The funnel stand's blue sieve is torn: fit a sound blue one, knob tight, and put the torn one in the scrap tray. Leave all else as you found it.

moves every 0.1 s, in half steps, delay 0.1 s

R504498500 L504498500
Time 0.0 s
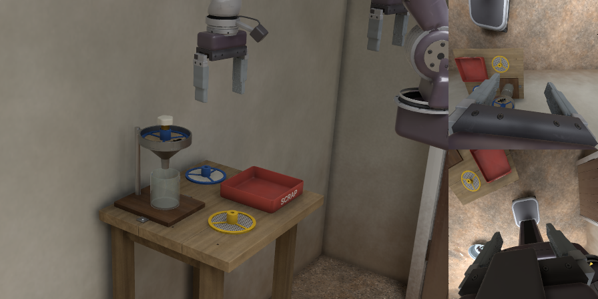C521 R598577635501600500571499570094e657483629 L501593572501600500428501430094e559497566

B502503501
B506510505
R500500500 L500498500 B512521510
B518532515
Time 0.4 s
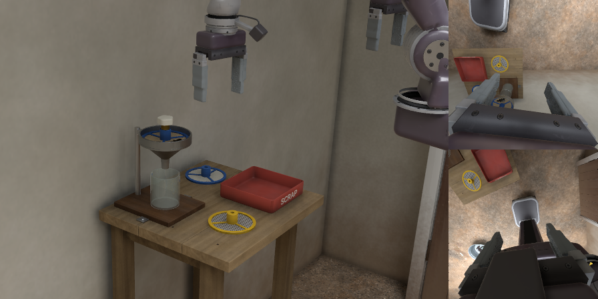C521 R596576634500600500571500571094e655483629 L500592570500600500429500430094e557497565

B523541519
B527549523
B530555525
B532558527
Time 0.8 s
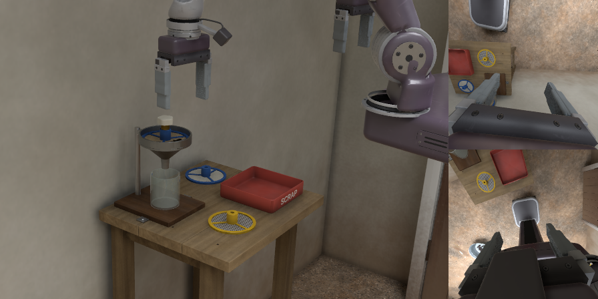C521 R572577625501600500566499575094e635483624 L480592556501600500433501426094e541497556

B533559528
B533559528
B531556526
B528551524
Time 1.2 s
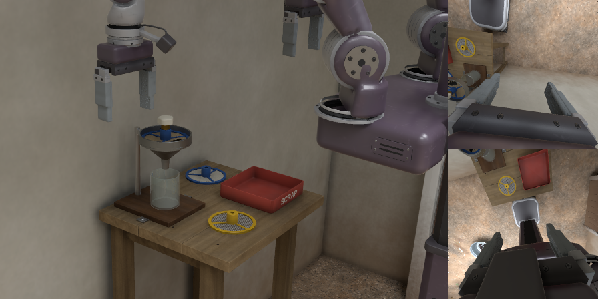C521 R542577611501600500560499580094e605483615 L456593534501600500439501421094e517497539

B525544521
B520536517
B515526512
B509515507
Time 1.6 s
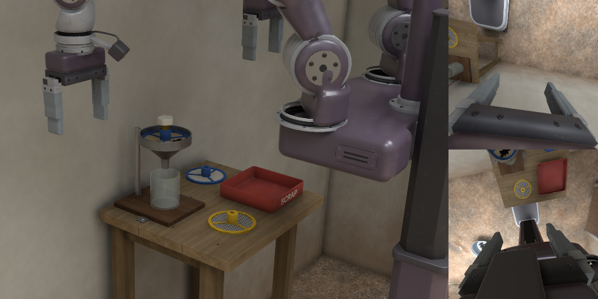C521 R521577599501600500556499583094e583483607 L440593518501600500444501417094e499496526

hold
hold
hold
hold
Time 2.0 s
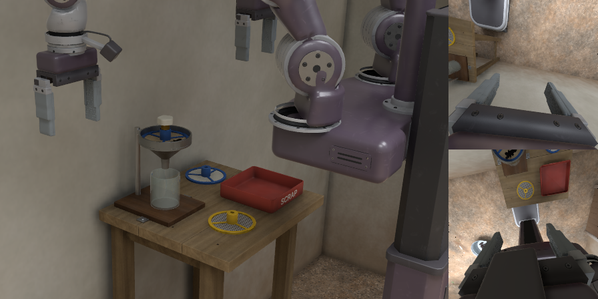C521 R519577598501600500555499583094e579483605 L438592516501600500444501417094e496496523

hold
hold
hold
hold
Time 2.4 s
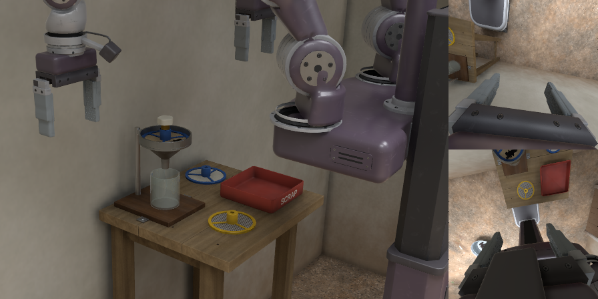C521 R519577598501600500555499584094e578483605 L438593516501600500444501417094e495497523

hold
hold
R507504517 L508502520500520500468
R512510538 L514506543500544500500
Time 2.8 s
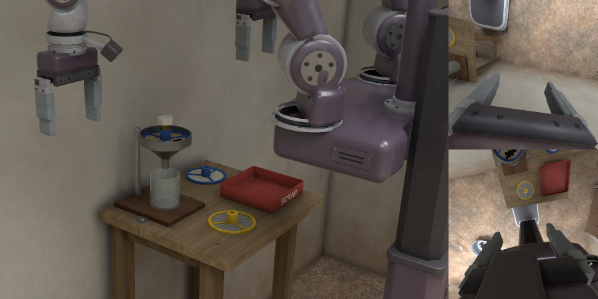C521 R519577598501600500555499583094e578483605 L438593516501600500444501417094e495497523

R519516564 L522506570500568500500
R524520580 L528508589500584500500
R528524593 L531510604500594500500
R529528601502500501500 L533514610500600500500
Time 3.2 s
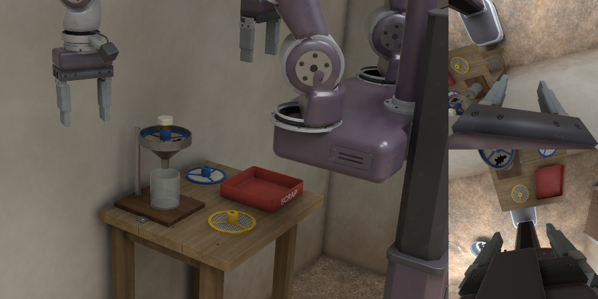C521 R522581612501600499555500583094e579483607 L442595531501600500410501456062e497496528

R529528605 L535516611500602500500
R529528605 L532514611502602501500
R531528604 L534514612503602499500
R531528604 L534514612503602499500
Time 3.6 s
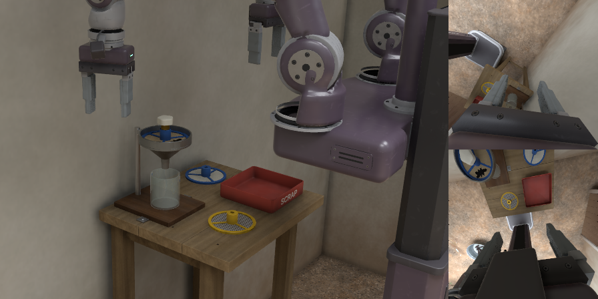C521 R528587633500600499555501583094e578484612 L448598554500600499404500527062e499495539

R530526603 L534514612502600501500
R528526598 L534514612502600501500
R525522585504500500500 L536514613501600498500
R519518571 L534514612501598498500
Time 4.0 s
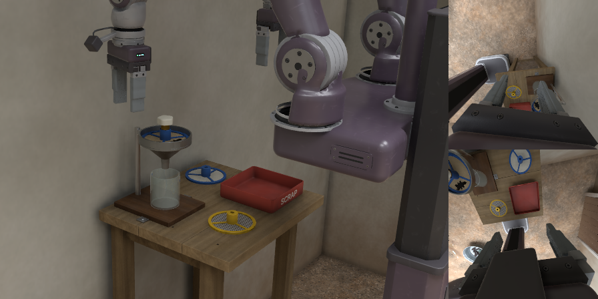C521 R533593653500600498555501583094e573487621 L455601578500600499446501584062e500498550

R514512550 L534514612503598499500
R511508531 L532514611503596499500
R506502514 L532514611503594499500
L532514611503592499500
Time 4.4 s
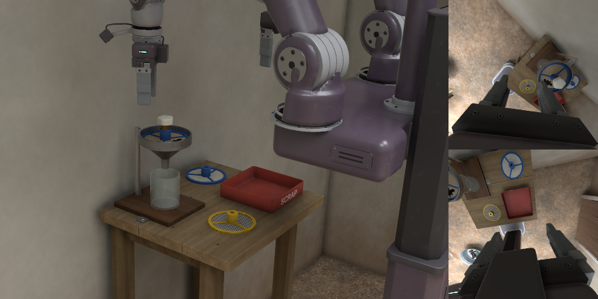C521 R536595663500600500555500583094e572489627 L461605601500600499513501599062e501503563

L533518610503580499500
L531524604502564501500
L525536583502540501500
L517546558503520499500
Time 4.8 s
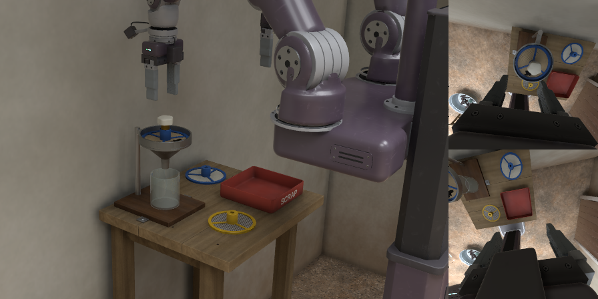C521 R536595663500600500555500583094e572489628 L467609623500600499561501579062e502512576

L509544530
L502532510
L500516500
L499504497502500501500
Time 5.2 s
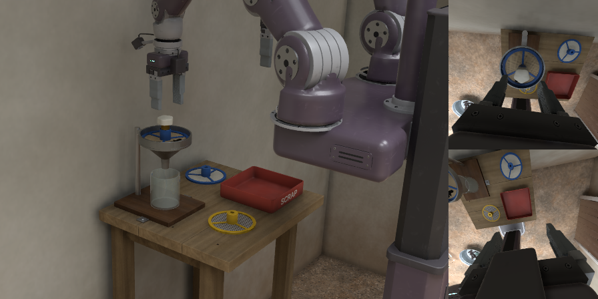C521 R536595663500600500555500583094e572489628 L469617629501600499565500576062e502520583

hold
L501498498
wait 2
R500498496 L500498496
R501496494 L501498494
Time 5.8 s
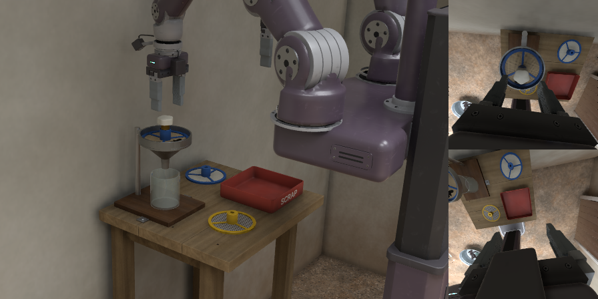C521 R536595663500600500555500583094e572489628 L469618629500600500565500576062e502520583

hold
hold
R501498498
hold
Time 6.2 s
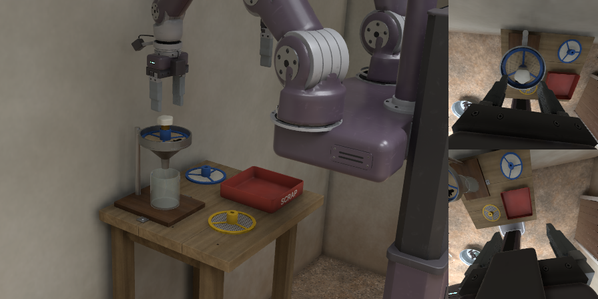C521 R536595663500600500555500583094e572489627 L469618629500600500565500576062e502520583

L501508498
L497524496
L496538498
L496542498
L499540497
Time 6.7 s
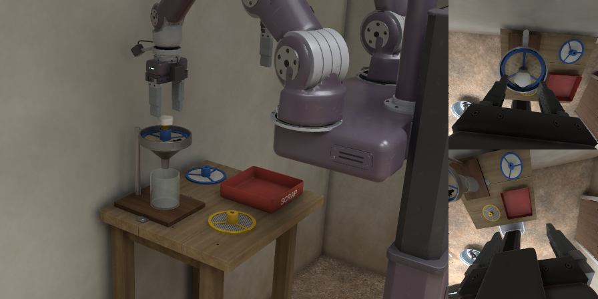C521 R536595663500600500555500583094e572489627 L468622629500600500565500576062e501523584

L499530497
L502518496
L502506496
hold
